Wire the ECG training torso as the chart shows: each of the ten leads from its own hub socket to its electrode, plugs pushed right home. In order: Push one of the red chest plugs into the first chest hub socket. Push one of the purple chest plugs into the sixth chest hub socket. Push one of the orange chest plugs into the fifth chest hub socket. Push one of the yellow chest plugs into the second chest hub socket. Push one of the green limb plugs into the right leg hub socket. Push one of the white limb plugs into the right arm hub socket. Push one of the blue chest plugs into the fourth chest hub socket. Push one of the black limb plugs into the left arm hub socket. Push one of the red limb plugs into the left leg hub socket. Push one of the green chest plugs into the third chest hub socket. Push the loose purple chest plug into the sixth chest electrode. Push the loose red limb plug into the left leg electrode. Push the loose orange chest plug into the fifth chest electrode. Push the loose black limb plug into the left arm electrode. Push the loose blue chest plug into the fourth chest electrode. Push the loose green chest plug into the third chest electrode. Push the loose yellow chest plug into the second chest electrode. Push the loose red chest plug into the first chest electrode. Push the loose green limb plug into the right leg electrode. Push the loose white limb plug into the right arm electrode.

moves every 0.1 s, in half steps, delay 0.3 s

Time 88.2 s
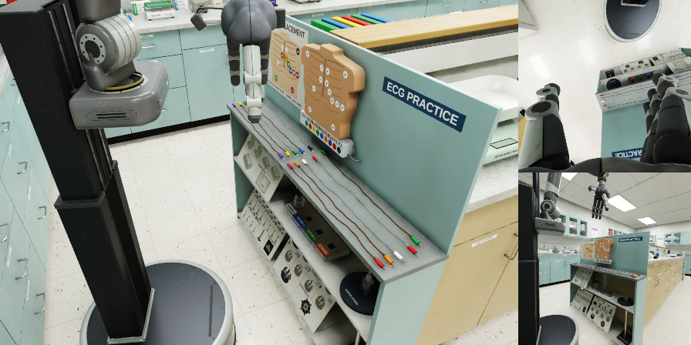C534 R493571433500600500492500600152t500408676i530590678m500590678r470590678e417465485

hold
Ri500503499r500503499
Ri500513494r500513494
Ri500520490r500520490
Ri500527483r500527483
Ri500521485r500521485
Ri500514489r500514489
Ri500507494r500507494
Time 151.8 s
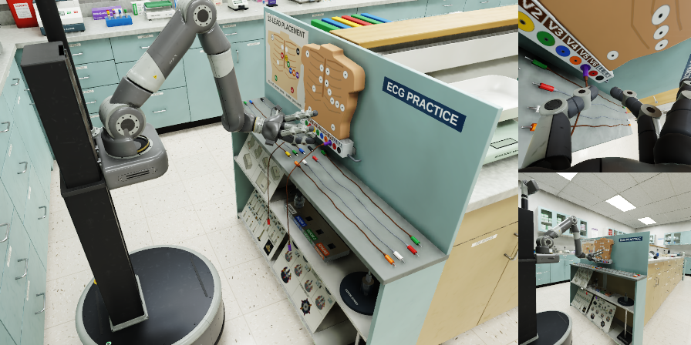C534 R538665555596520480504422437021t500476676i530624658m500521678r470625656e447556556

R513496400521532498500
R515498400521530498500
R518498400521530498500e511494460
R519498399521530498500
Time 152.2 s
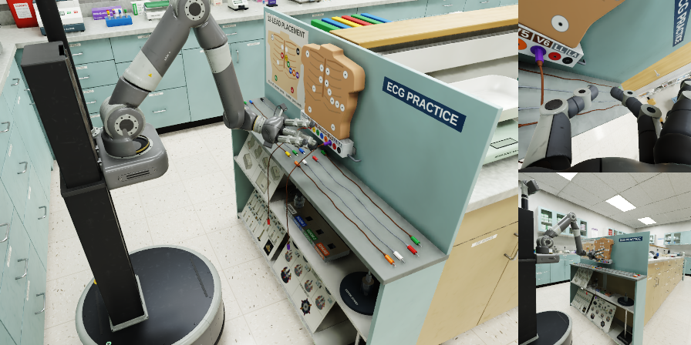C534 R539662533590524463486435426021t500477676i530624657m500521678r470625656e446552549

R521502403520530496500
R526508412520530496500
R534516419520530494500
R540522425520530494500
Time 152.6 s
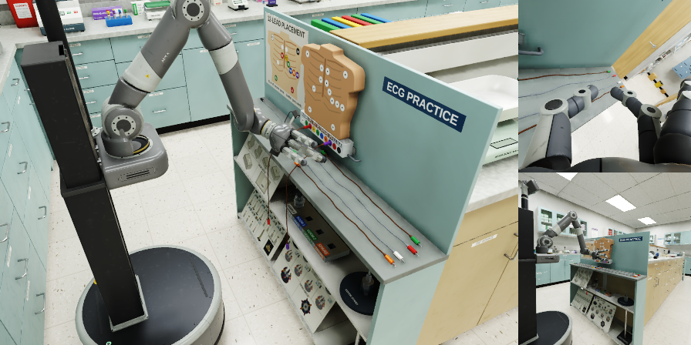C534 R543662511580529448467448421021t500477676i530624657m500521678r470625656e449552541

R542528430519530492500
R545530436519530492500e543538479
R548532436519530492500e544542477
R548530436519530492500e542544478
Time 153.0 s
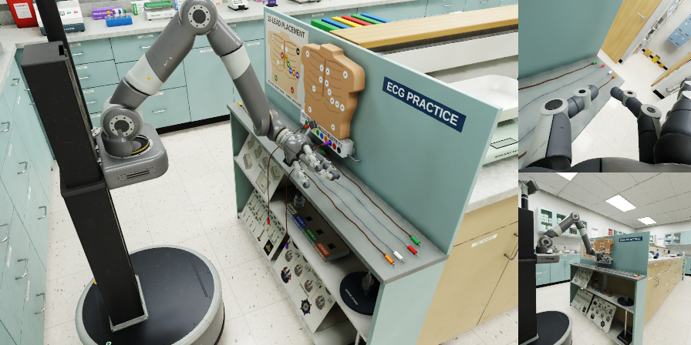C534 R551667493568534435446463424021t500477676i530624657m500521678r470625656e456557537

R549530438518530491500e542548476
R549530438516530492500e541550471
R548532436517530493500
R546530437519528492500
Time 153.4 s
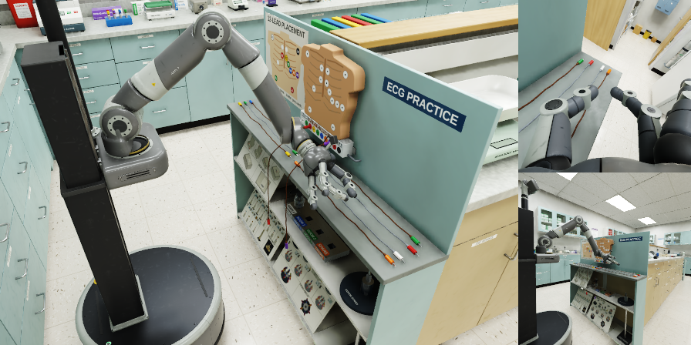C534 R562674479554540426427477435021t500477676i530624657m500521678r470625656e466568532

R544528443518526491500
R535522455512522493500
R524516469509514495500
R512506485505506497500
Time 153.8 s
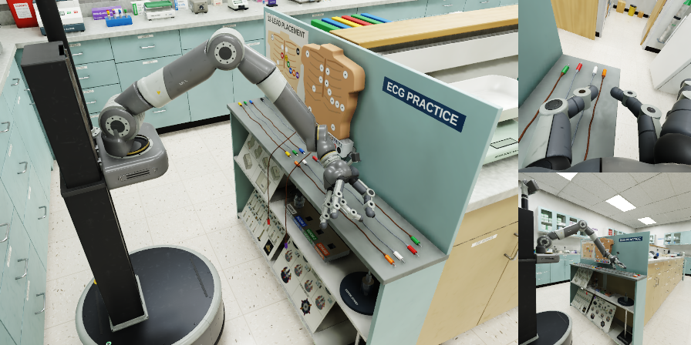C534 R572681465538547421413489452021t500477676i530624657m500521678r470625656e474580524

hold
R500498500
hold
hold
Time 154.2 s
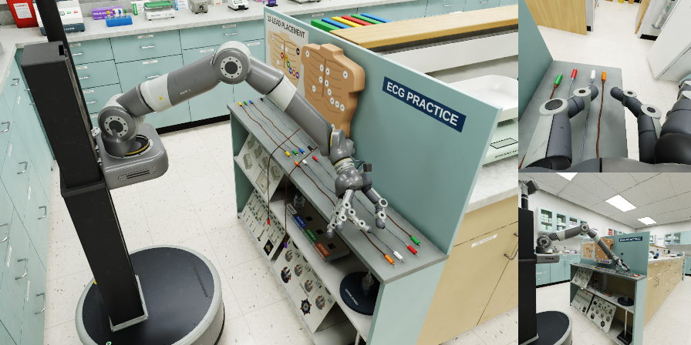C534 R575684461533550420410493458021t500477676i530624657m500521678r470625657e477585521

hold
R505506484t500502499m500497499r500499501
R513514464t500506498i500496503m500491497r500495504
R522524443500502500500t500503499i500499500m500496499r500499501
R527530431499502498500t500506498i500496503m500491497r500495504
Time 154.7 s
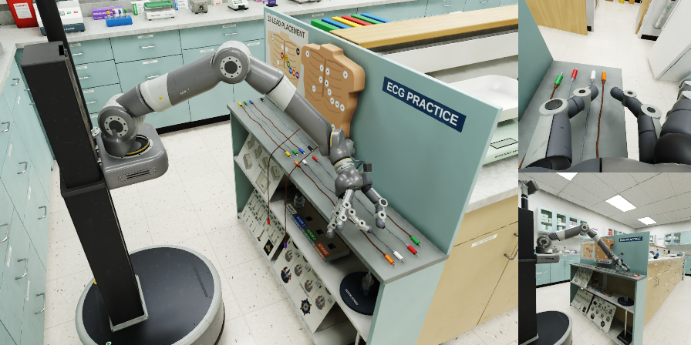C534 R576684458534550420410493457019t500477676i530624657m500519678r470625657e477585520

R524532438t500499501i500503497m500504502r500502498
R516528453i500503498
R508528477500500500500
R501528493
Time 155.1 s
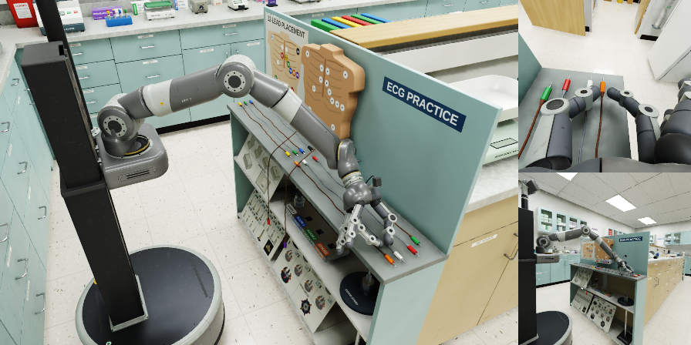C534 R581690446533550420409493459008t500481674i530621659m500513676r470621660e481595513

R492518497501502497500
R481504494501506497500
R468502490499510498500
R462500488500514500500t500499500
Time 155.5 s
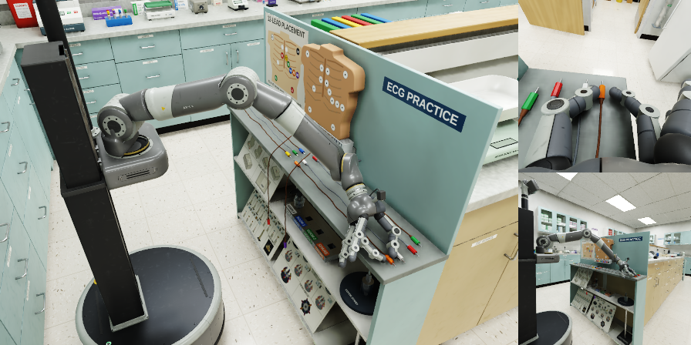C534 R581695443532550419409494460015t500480675i530625657m500518678r470624657e482600512

R465500489500514500500
R472502490502510499500
R481502494504506491500
R489504497506502481500
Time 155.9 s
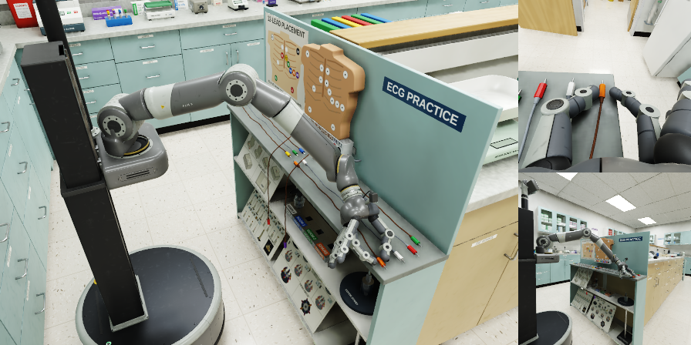C534 R574695440525549417405495468017t500479676i530625657m500519678r470624657e482598512

R492504497508500473500t500501500
R492504497510500468500e492476511
R492504497511500465500
R492506497511500465500
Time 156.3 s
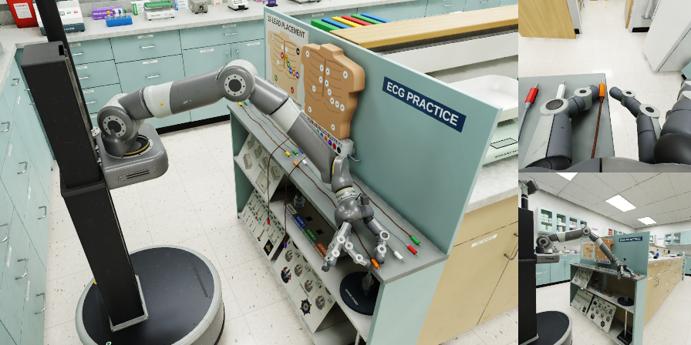C534 R571696439532549419405513470017t500478676i530625657m500519678r470624657e480594514

R493506499511500469500
R493504499509500475500
R496502497503500485500
hold
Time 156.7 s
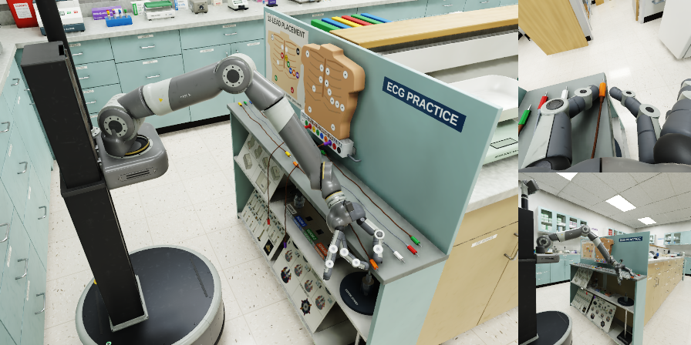C534 R570697439543547423411536472017t500479676i530625657m500519678r470624657e479591517

R501500502500500500500
hold
hold
hold
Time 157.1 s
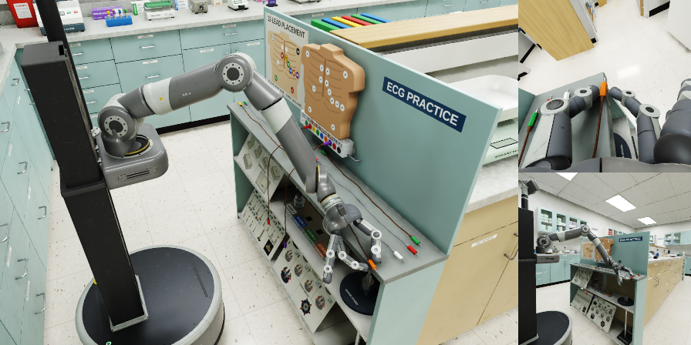C534 R569698439546545423414542473017t500479676i530625657m500519678r470624657e479591518

hold
hold
R500498500500506500500t500505500m500495500
R498498501500512500500
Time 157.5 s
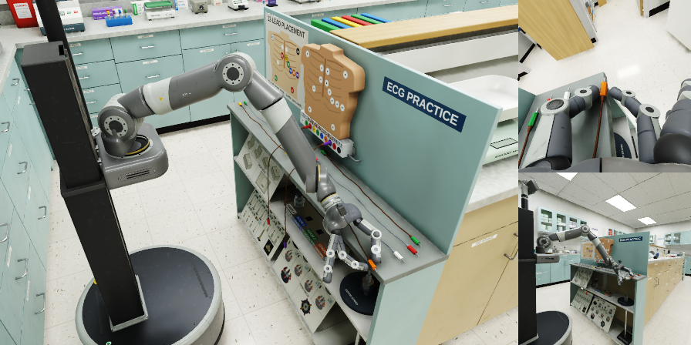C534 R569698439546545423413542473017t500479676i530625657m500519678r470624657e479591518

R499500503t500505500m500495500
Rt500499500m500494500
Rt500505498i500499501m500491497r500499501
Rt500516493i500494505m500476488r500496504
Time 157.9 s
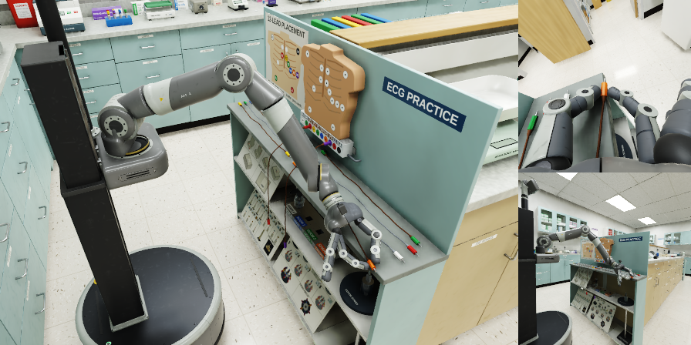C534 R569697439542545421412542478010t500482676i530625657m500515679r470624657e480592519

Rt500527486i500493506m500464477r500493506
Rt500529485i500492506m500461475r500492506
Ri500492506m500460475r500492506
Ri500492506r500492506
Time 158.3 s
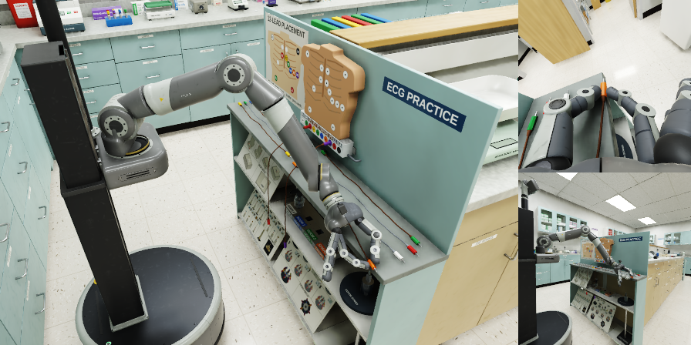C534 R569697439542545421412542478005t500483675i530620661m500512678r470621660e480592519

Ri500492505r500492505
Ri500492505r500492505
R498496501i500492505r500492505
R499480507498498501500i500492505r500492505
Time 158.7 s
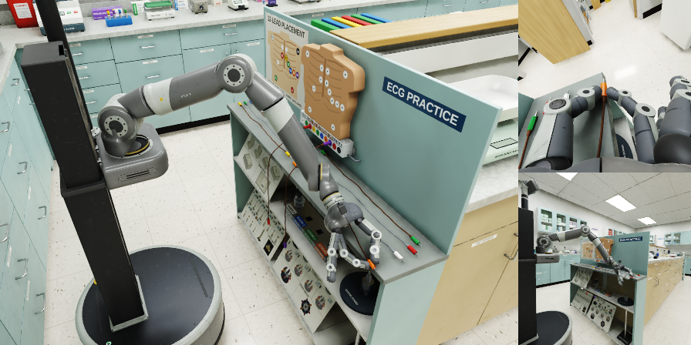C534 R569697439542545421412542477005t500484675i530610668m500512678r470611668e480592519

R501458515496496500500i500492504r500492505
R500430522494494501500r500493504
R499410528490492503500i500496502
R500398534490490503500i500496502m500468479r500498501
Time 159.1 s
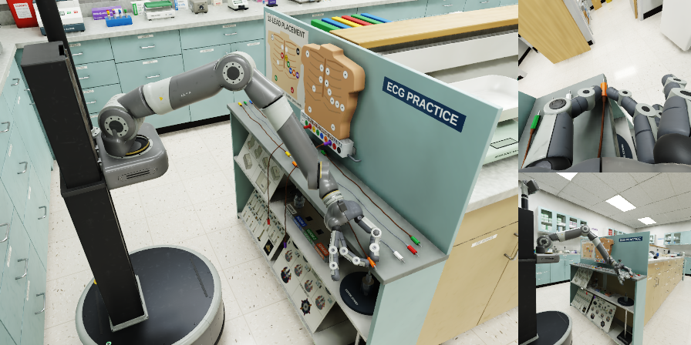C534 R569693441543544421413542475005t500484675i530600674m500512678r470601674e479588520

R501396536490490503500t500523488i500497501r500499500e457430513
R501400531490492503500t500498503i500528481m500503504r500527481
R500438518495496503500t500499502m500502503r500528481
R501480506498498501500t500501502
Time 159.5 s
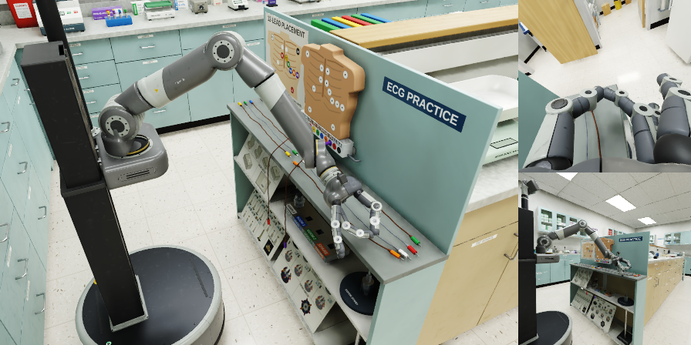C534 R569671448548539422414538466000t500489673i530595676m500505675r470597676e470573524

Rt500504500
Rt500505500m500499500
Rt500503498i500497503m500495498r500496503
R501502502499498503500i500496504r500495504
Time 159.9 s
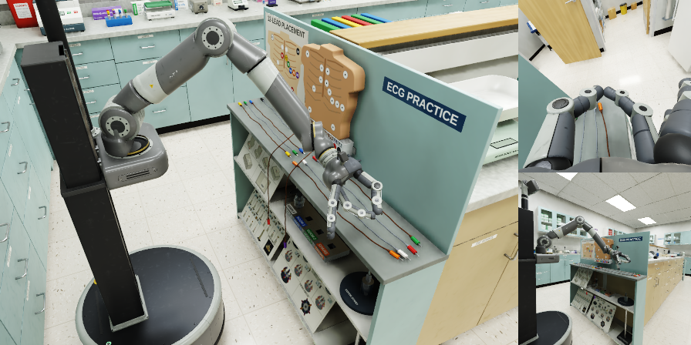C534 R569663450550538422414536463000t500487676i530624657m500508678r470624658e467568525

R503508505497496508500t500497499i500497502m500500499r500498502
R504516512496492514500t500492500i500501499m500509500r500502498
R508528520492488520500t500490500i500504497m500513500r500504497
R510536524490484528500
